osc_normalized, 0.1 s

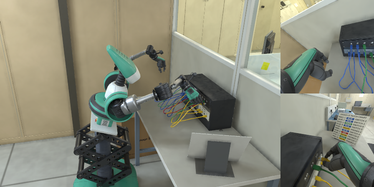R 680 -95 955, 59 -1 -81, 6 -100 6, 2, tips 16 34 125, 16 58 126, 7 45 62, -10 43 56, -22 42 51. L 491 345 1054, 14 -16 -98, -76 -65 0, 14, tips 15 -26 124, 15 -67 125, 7 -43 74, -10 -40 66, -21 -39 59. Base. Camera 18 -1687 1776, 13 90 -41, 99 -14 0

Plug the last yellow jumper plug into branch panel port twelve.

[0.000, 0.000, 0.000, 0.000, 0.000, 0.000, 1.00, 0.000, 0.000, 0.000, 0.000, 0.000, 0.000, 0.000, 0.000, 0.000, 0.000, 0.000, 0.000, 0.000, 0.000, 0.000, 0.000, 0.000, 0.000, 0.000, 0.000, 0.000, 0.70, 0.000, 0.000, 0.000, 0.000, 0.000, 0.000, 0.000, 0.000, 0.000, 0.000, 0.000, 0.000, 0.000, 0.000, 0.000, 0.000, 0.000, 0.000]
